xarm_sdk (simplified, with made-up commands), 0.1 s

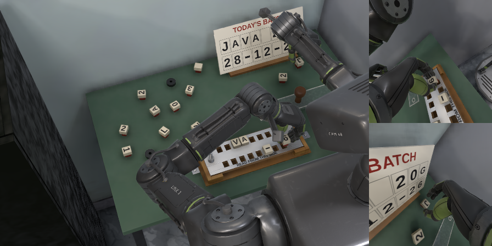R 654 -267 54, -2 -1 -100, 33 -94 1, 35, tips 14 22 124, 24 72 126, 6 72 126, -10 40 66, -21 39 60. L 377 -85 67, 1 1 -100, 3 100 1, 18, tips 15 -30 124, 24 -63 125, 6 -63 126, -10 -43 56, -22 -42 51. Base. Camera -216 355 1130, 57 -15 -81, -32 -95 -5
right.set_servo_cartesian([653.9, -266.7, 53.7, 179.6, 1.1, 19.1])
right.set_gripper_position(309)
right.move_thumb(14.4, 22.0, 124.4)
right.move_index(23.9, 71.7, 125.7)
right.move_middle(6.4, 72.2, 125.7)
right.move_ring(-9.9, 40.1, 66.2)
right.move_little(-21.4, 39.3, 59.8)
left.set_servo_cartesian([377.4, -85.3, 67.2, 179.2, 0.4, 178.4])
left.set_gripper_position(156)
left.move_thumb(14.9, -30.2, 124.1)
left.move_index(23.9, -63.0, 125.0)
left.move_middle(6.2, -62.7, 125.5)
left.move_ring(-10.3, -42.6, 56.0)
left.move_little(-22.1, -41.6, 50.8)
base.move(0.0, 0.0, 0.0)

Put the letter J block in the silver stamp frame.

right.set_servo_cartesian([655.2, -268.4, 48.1, 179.6, 1.1, 19.2])
right.set_gripper_position(310)
right.move_thumb(14.5, 21.8, 124.5)
right.move_index(23.9, 71.4, 125.7)
right.move_ring(-9.9, 40.1, 66.3)
right.move_little(-21.2, 39.3, 59.8)
left.set_servo_cartesian([376.8, -83.1, 63.1, 178.6, 0.5, 177.6])
left.set_gripper_position(27)
left.move_thumb(15.9, -40.5, 121.2)
left.move_index(22.6, -58.0, 123.4)
left.move_middle(5.9, -56.9, 123.4)
left.move_ring(-10.6, -42.2, 55.6)
left.move_little(-21.8, -41.6, 50.4)
